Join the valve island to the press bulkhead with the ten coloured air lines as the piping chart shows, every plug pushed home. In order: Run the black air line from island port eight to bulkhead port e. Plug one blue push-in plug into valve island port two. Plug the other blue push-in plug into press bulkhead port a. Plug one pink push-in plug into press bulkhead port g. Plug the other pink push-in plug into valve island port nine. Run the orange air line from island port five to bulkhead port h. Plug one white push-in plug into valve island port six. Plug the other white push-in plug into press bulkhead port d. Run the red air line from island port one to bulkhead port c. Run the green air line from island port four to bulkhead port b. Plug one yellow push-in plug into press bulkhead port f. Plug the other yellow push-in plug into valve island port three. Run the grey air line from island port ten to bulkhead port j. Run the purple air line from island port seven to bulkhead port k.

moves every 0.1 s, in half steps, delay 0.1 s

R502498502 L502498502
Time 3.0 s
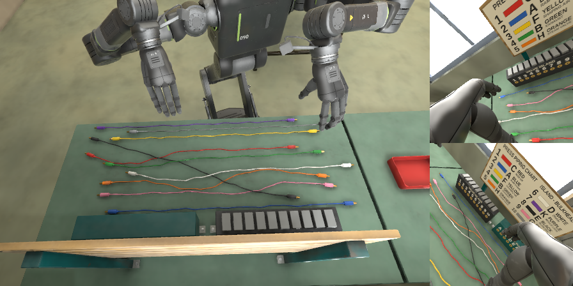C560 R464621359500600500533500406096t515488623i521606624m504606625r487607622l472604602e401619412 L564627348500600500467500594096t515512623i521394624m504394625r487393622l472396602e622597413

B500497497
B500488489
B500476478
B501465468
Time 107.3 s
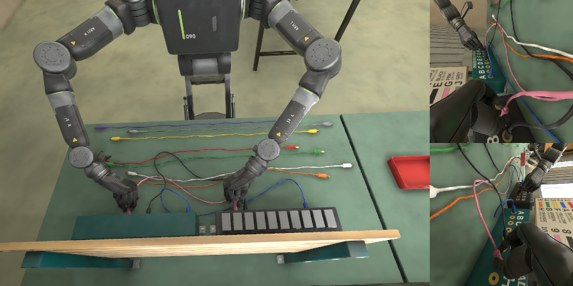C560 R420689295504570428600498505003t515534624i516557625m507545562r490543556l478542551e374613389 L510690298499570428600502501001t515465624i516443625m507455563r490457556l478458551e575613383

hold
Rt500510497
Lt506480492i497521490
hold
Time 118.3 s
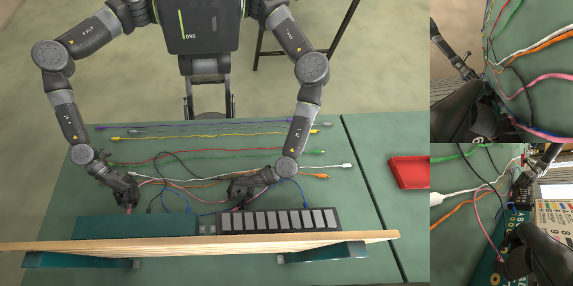C560 R419689297504569428600499505009t515530624i515564625m506543574r490541566l479539560e372613391 L511697303463564433588502453012t515472624i515434626m506456574r490460566l479461559e571624383

L498500488492498504500t498503500
L498500486
hold
hold
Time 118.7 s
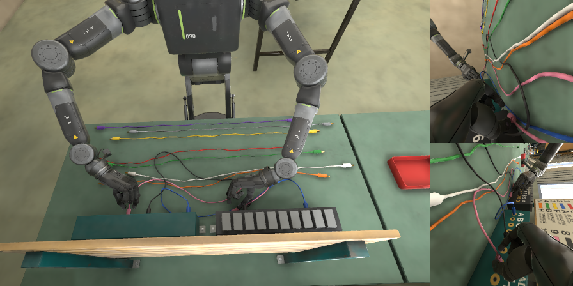C560 R419689297504569428600499505009t515530624i515564625m506543574r490541566l479539560e372613391 L510698301462561430589502454012t515472624i516434626m506456574r490460566l479461559e570626383

hold
L502496500t500499500i500503499
L502496506t501494499i501508498m500500498r500500498l500499498
L501494516t501499500i500502500m500500499r499500500l501500500
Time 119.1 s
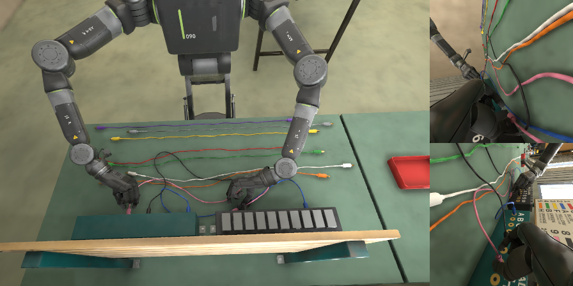C560 R419689297504569428600499505009t515530624i515564625m506543574r490541566l479539560e372613390 L511698301462561430589502454010t515471624i516436625m506456574r490460566l479461559e570626383

L501492524t500496499i500504499m500500499r500500499l500500499
L501490530502500500500t499504501i499496501m500500501r500500501l500500501
L505486534t499501501i499499501r500500501l500500501
L513482534504498498500t500499500i500501500l500500501
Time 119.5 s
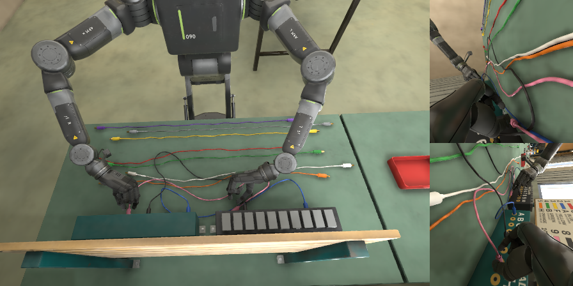C560 R419689297504569428600499505009t515530624i515564625m506543574r490541566l479539560e372613391 L511696306463562431589502454007t516469624i516438625m506456573r490460565l478461559e575624385

L525476533504494498500t499500500i499500500
L533470531506492498500i500499500
L539470529508492496500t500501500i500498500
L545474523508494496500
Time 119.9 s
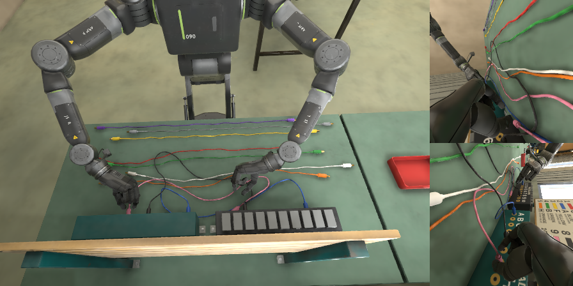C560 R419689297504569428600499505009t515530624i515564625m506543574r490541566l479539560e372613391 L517691313467565432591502459008t515470624i515437625m506456574r490460566l478461560e585615390

L549478518506494498500
L552486514506494498500e522474515
L550490508506496498500
L538494503504498498500
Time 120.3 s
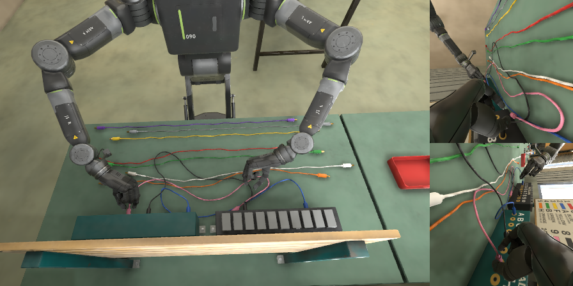C560 R419689297504569428600499505009t515530624i515564625m506543574r490541566l479539560e372613391 L526688316471568433593502462008t515470624i516437625m506456574r490460566l478461560e590611393

L526496503502498498500
L514496502
hold
L500498502
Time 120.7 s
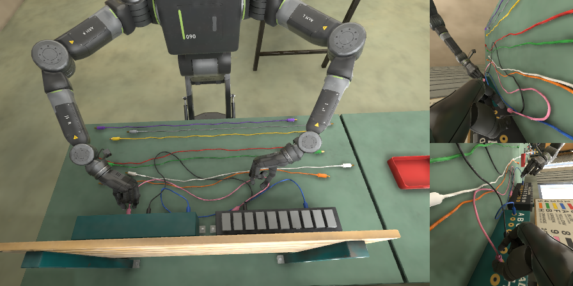C560 R419689297504569428600499505009t515530624i515564625m506543574r490541566l479539560e372613391 L531688316472570434593502463008t515470624i516437625m506456574r490460566l478461560e592609394

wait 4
L498498502
hold
hold
hold
L506512492500514500500
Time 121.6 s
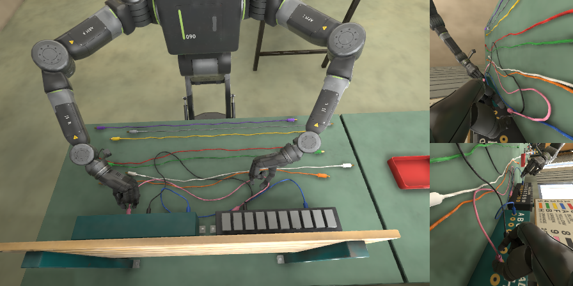C560 R419689297504569428600499505009t515530624i515564625m506543574r490541566l479539560e372613391 L531688316472570434593502463008t515470624i516437625m506456574r490460566l478461560e592609394

L511524482500530500500
L513530476500538500500
L513530478500536500500e437564466
L508534488500524500500
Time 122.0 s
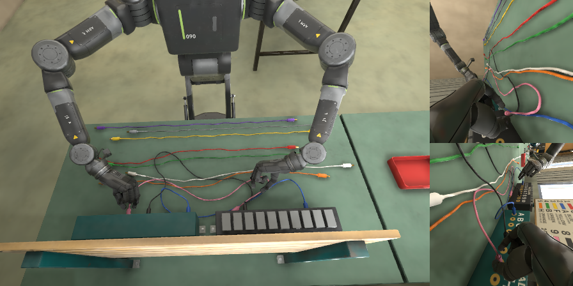C560 R419689297504569428600499504009t515530624i515564625m506543574r490541566l479539560e372613391 L532692313461570439585502448008t515470624i516437625m506456574r490460566l478461560e585615389

L504534498
L500526502
L502516504
L502506502
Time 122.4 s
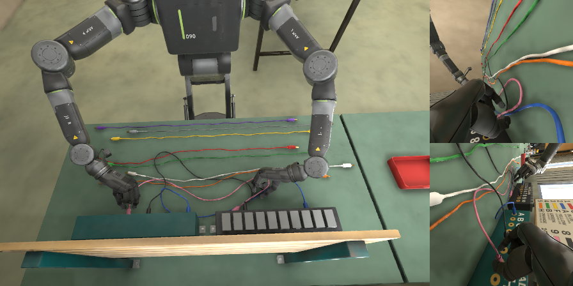C560 R419689297504569428600499505009t515530624i515564625m506543574r490541566l479539560e372613391 L533700311455570444579502439008t515470624i516437625m506456574r490460566l478461560e577625386

hold
hold
Lt500498500i500501500
Lt500496500i500503500
hold
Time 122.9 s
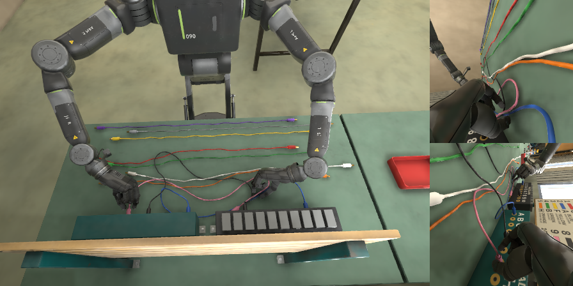C560 R419689297504569428600499504009t515530624i515564625m506543574r490541566l479539560e372613391 L533700311455570444579502439008t515469624i516437625m506456574r490460566l478461560e577625386

Lt500497500i500504500
Lt500497500i500504500
hold
L500498502t499497500i500504500
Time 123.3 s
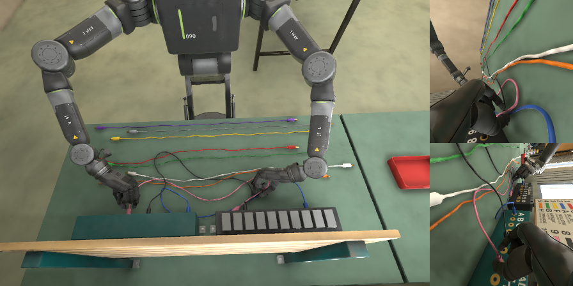C560 R419689297504569428600499505009t515530624i515564625m506543574r490541566l479539560e372613391 L533700311455570444579502439001t515465624i516442625m506456574r490460566l478461560e577625386

Lt499497500i500504500
Lt500497500i501504500
Lt500496500i501505500
Lt500496500i501505499
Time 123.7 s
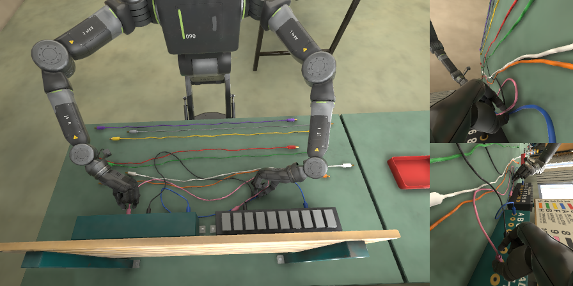C560 R419689297504569428600499505009t515530624i515564625m506543574r490541566l479539560e372613391 L533700311455570444579502439000t515462624i516445626m506456574r490460566l478461560e577625386

Lt500495500i501506499
Lt500493499i501507498
Lt500493499
Lt500495499i501505499
